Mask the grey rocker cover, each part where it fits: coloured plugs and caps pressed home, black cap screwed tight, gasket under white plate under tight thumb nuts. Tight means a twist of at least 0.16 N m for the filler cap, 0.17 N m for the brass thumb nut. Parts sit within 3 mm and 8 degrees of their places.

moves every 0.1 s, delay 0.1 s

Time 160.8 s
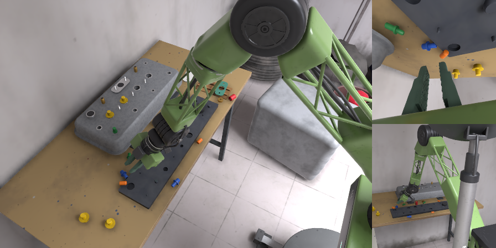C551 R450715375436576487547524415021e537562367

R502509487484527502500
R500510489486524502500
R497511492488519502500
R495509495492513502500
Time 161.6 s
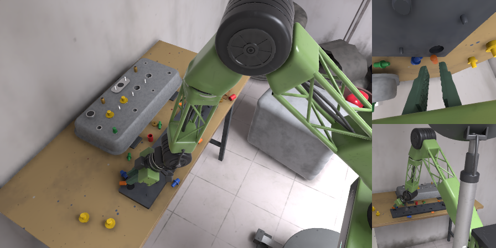C551 R449721369429571496506500400021e531567361

hold
R494505499
R489510498
R487513498
R488511499
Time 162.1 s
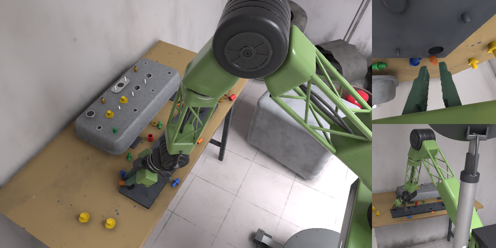C551 R446724369430571496506500400021e528571361

R491509500
R494507500
R497503500
hold
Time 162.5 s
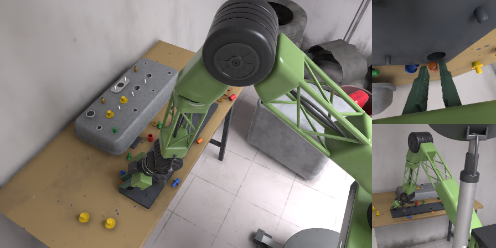C551 R442727369429571496506500400021e525574361

hold
R500500500500500500480
hold
hold
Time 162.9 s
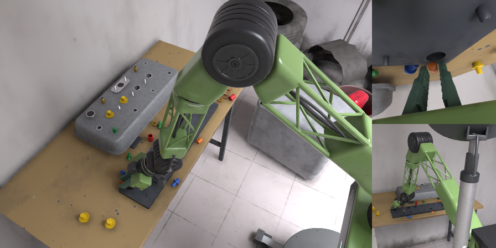C551 R442727369429571496506500400014e525574361

hold
hold
hold
hold
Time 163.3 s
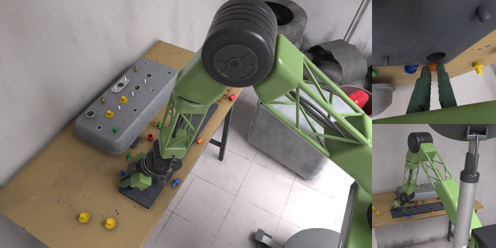C551 R442727369429571496506501400013e525574361

hold
R500493500
R500485500501498500500
R500476503507489499500
R500472506513481499500
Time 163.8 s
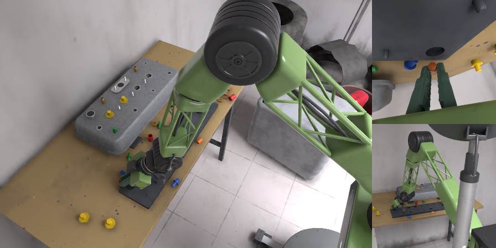C551 R442723369430571495509502400013e529569361

R499471511516475499500
R498475514517473499500
R497480517517472500500
R497483517516472501500
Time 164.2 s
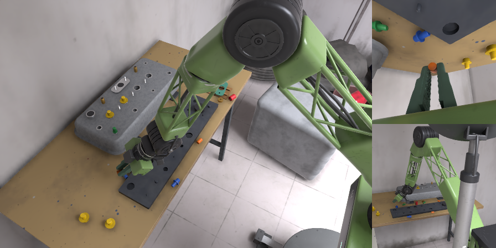C551 R441711374434574488544525414013e536563366

R498487519516472501500
R498489520516470502500
R497490520517468503500
R497492521517467505500
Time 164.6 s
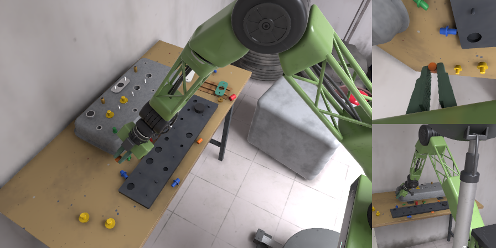C551 R440706382439577478574544448013e540562373

R497493521517467506500
R498494520516467506500
R498495520515467506500
R498497520514466507500
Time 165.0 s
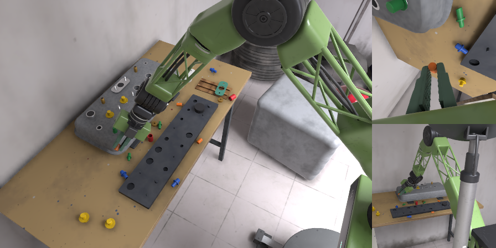C551 R439703391446578469582557501013e540565381

R497497521514466509500
R497497520513466510500
R498497520512466510500
R498498521511466511500
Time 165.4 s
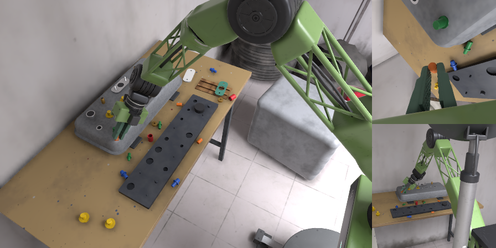C551 R438701399454579460561561550013e539570389

R498497521511467512500
R498497520510467513500
R497498520509466514500
R497497521509466515500
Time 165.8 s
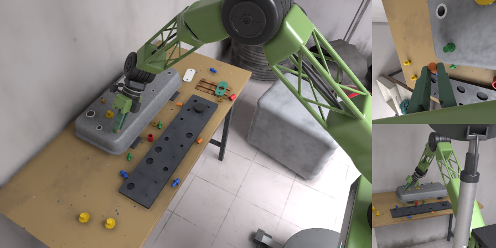C551 R437700408462578451516558580013e537577396

R497498522508467515500
R498496523507467516500
R497498523506467517500
R497497524505467517500
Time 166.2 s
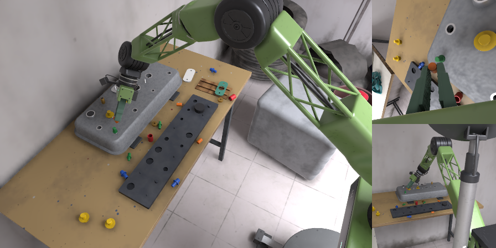C551 R436699418471577443462546581013e535586404

R497497526505467518500
R497496527504468519500
R496497528502469519500
R496500529501471518500
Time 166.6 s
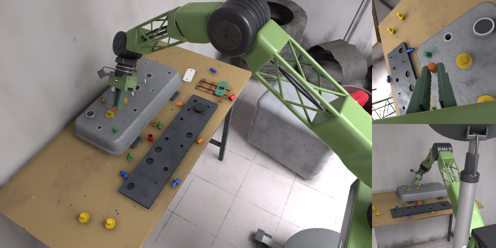C551 R435697429480574436419525554013e532599413

R496504527501474516500
R497508521501479514500
R498513514500485511500
R500514507499492506500
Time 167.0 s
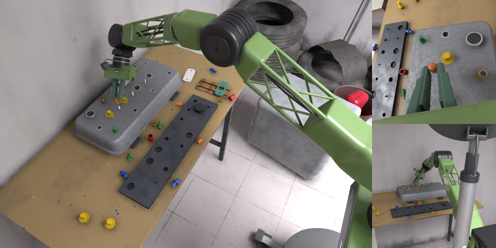C551 R433699440488572431402504521013e528614420

R500509502500497502500
R500504500
hold
hold
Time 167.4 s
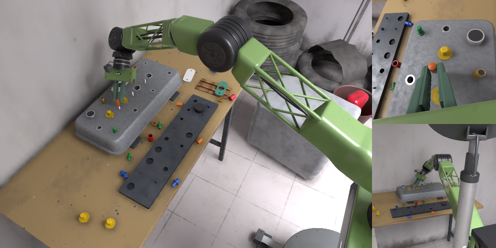C551 R433703441489571431401500517013e528616421

R500501500
R499502500500500501500
R499503500
R500504501
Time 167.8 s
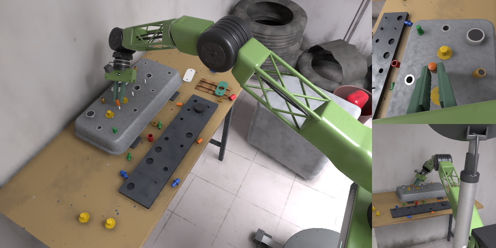C551 R433703441488571431401499517013e528617421

R500504500
R500505500
R500505500
R500505500
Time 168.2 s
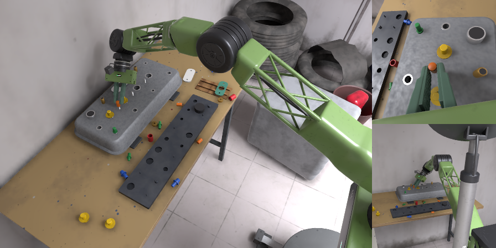C551 R433705441488571431401499517013e527618421

R500505500
R500505500
R500506500
R500505500
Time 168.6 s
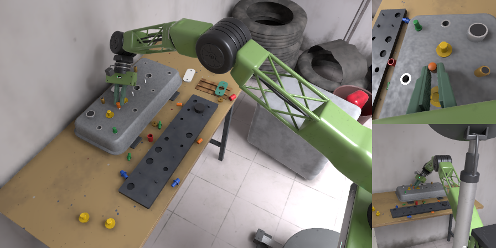C551 R433707441488571431401499517013e527619422

R500505500
R500505500
R500505500
hold
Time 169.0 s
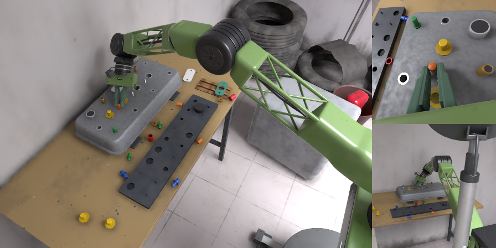C551 R433709441488571430401499517013e527620422

hold
R500505500
R500508500
R500510500
R499512500
R499513500
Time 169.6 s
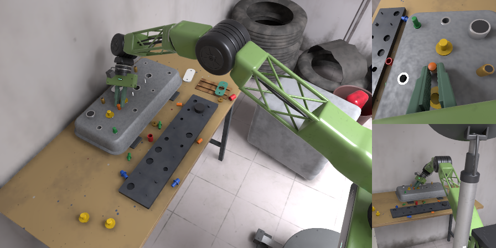C551 R433709441488570430401499516013e527621422

R499514500
hold
hold
R500510500
R500506500
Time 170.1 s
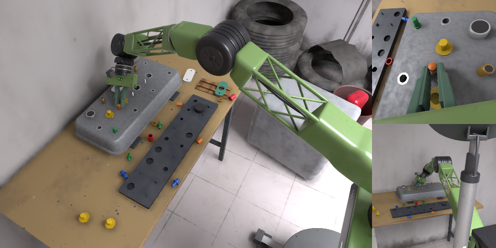C551 R433709441488570429401499516013e527621422

R501503500
R501500500
hold
R501500500500500500510
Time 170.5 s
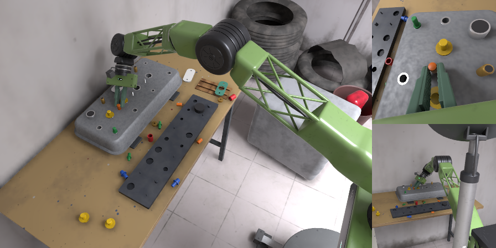C551 R433709441487571430401499517013e527619422

R501500500500500500509
hold
hold
hold
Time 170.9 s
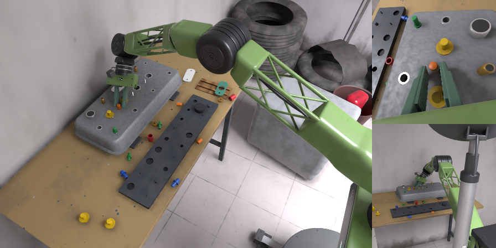C551 R434709441487571430401499517023e527619422

hold
R500494500
R502487500
R508476501502500499500
R517472503504500499513
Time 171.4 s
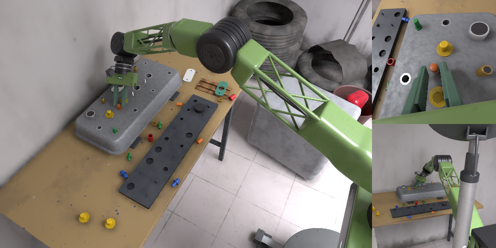C551 R434706441488571431401499517023e529615421

R534480506508499500500
R550497510512498500526
R559507512515497499500
R560510513517497498507
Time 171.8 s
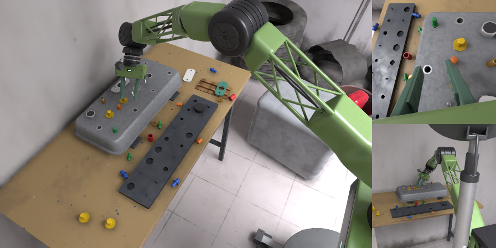C551 R450700444489580441401497515050e540593418

R560512514518496498500
R560513514519495498500
R560513514520495498500
R560512515520496497500
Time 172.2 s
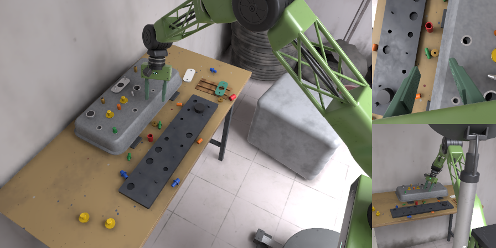C551 R476705449493592463400496509055e552574414

R560511515519496497500
R558511514518496497500
R554511512515496497500
R547512511512497497500
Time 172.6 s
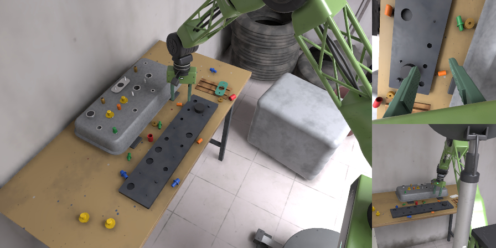C551 R501710455497599488400498502055e563562410

R535516509509498498500
R523517505506499499500
R513515503504499499500
R506511502
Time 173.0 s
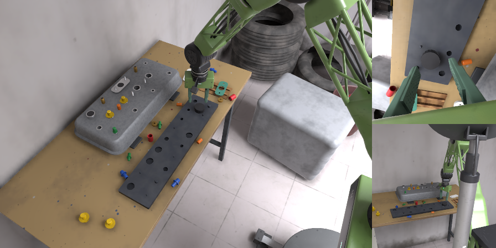C551 R515716458500600499400500500055e565561412

R501506501
hold
R500500500
hold
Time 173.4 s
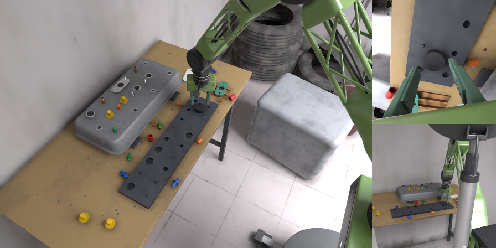C551 R515719459500600500400500499055e565562412

R500501500
R500508499
R500514499
R500518499
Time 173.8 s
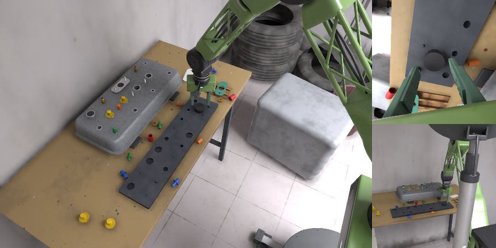C551 R515721458500600500400500499055e564563413

R500517500
R500513500
R500509500
hold
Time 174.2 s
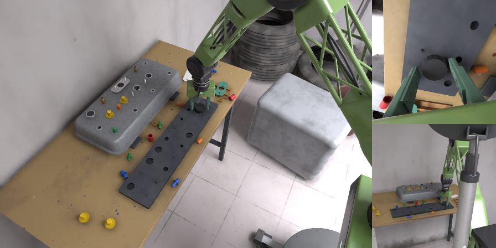C551 R515727458500600500400500499055e561567415

hold
R500500500500500501480
hold
hold
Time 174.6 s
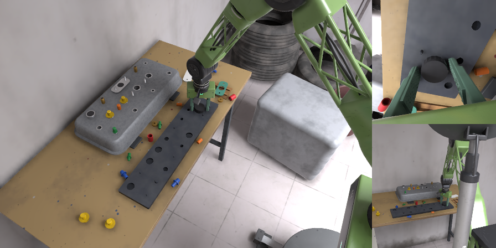C551 R515728458499600500400499499051e561567416

hold
hold
hold
hold
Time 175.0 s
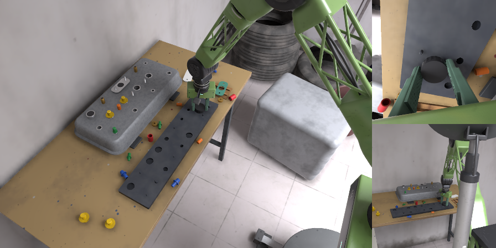C551 R515728458499600500400499499045e561567416

hold
R500493500
R500483499
R496469498500498500500
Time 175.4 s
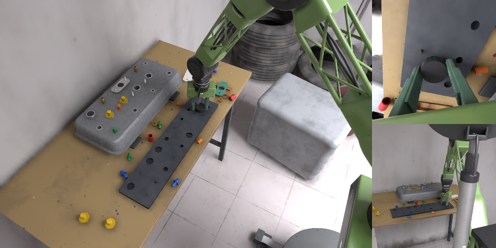C551 R515725458499600500400499499044e563565414

R488460497500496500500
R473457494500494499500
R460459490500492499500
R449468487500490500500
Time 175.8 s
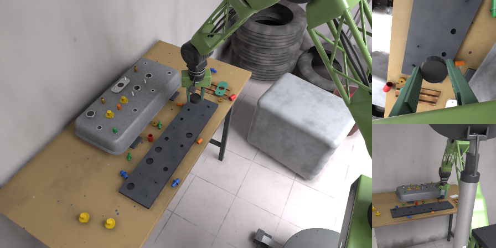C551 R505707455500600500400500490044e564558405

R444477487500489500500
R440486487500489500500
R438492486500488500500
R438496485500488501500
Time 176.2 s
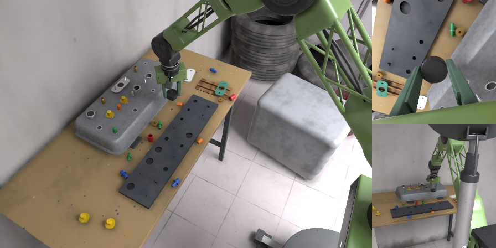C551 R480700450501600500404501474044e553563399

R438498485500488501500
R438498486500488501500
R438498486500487500500
R438499485500487500500
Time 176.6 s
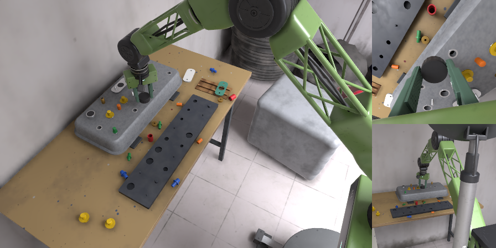C551 R453698443501600500410501456044e538575394

R438499485500488501500
R438499486500489501500
R439499486500490500500
R442501487500492500500
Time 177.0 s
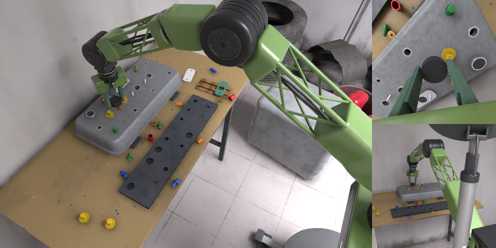C551 R427698437501600500419501442044e523592391

R448503488500493501500
R460510491500495501500
R472516494500497501500
R486516498500498500500
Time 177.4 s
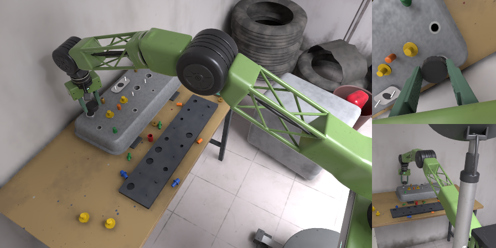C551 R409701433501600500424501436044e512611389

R496512500
R500506500
hold
hold
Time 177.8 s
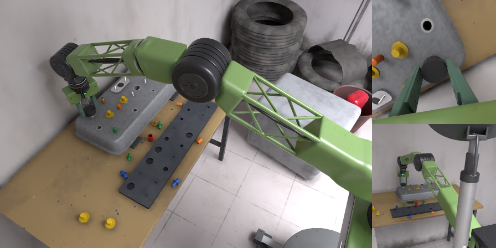C551 R408704433501600500424501435044e511613389

R500500501
hold
R500501501500500501500
R500503500
R500504500500500501500
R500505500
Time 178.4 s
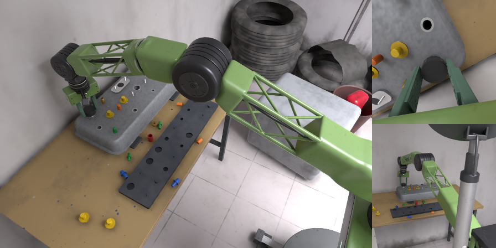C551 R408705433500600500424500435044e511613389

R500504501
R500504500
R500505500
R500505500
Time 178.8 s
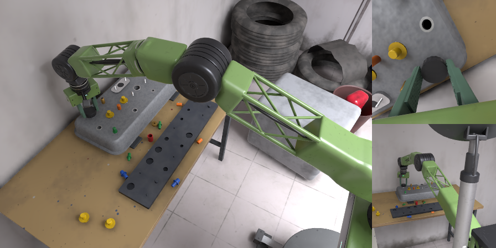C551 R408707433499600500424500435044e511614389

R500505500
R500505500
R500505500
R500506500
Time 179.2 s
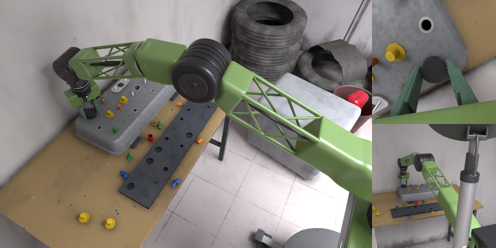C551 R408708433499600500424500435044e510614389

R500501500
hold
hold
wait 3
R500501500500510500500
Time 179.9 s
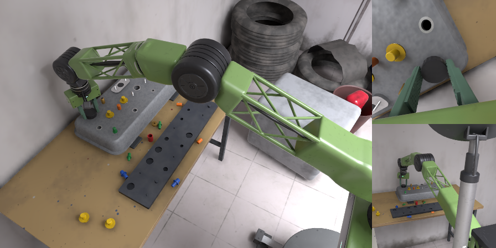C551 R408708433499600500424500435044e510614389

R500501500500520500500
R500501500500530500500
R500501500500538500500
R499501500500541500500
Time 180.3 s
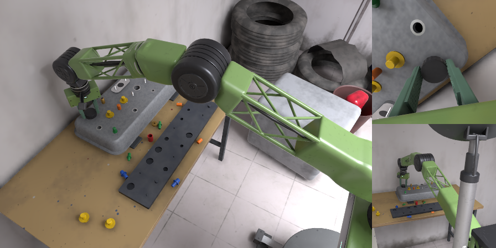C551 R408709433499600500407500463044e510614389

R499501500500541500500
R500501500500542500500
R500501500500542500500
R500501501500541500500
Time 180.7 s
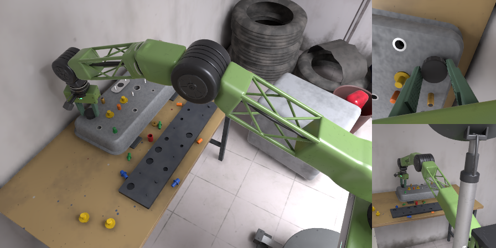C551 R407709433500600500403500524044e510615389

R500501501500541500500
R500501501500542500500
R500500500500542500500
R500500500500541500500
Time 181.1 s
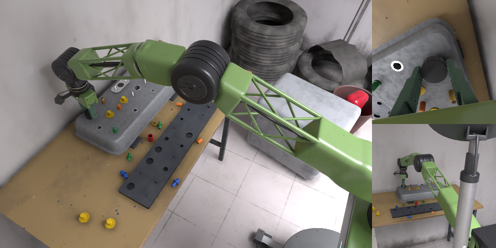C551 R407709433500600500435500576044e510615389

R500500501500541500500
R500500501500542500500
R500500501500542500500
R500500501500541500500
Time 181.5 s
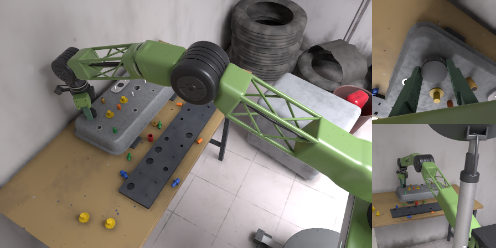C551 R407709433500600500490500600044e510616389

R500500501500541500500
R500500501500542500500
R500500500500542500500
R500500500500541500500
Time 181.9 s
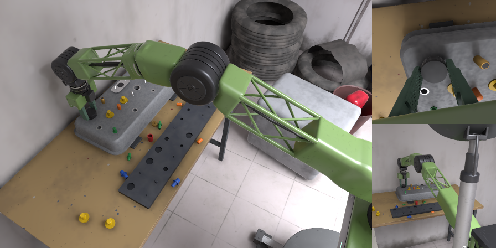C551 R407709433501600500550500587044e510616389

R501500500500541500500
R501500501500542500500
R501500500500542500500
R500500500500541500500
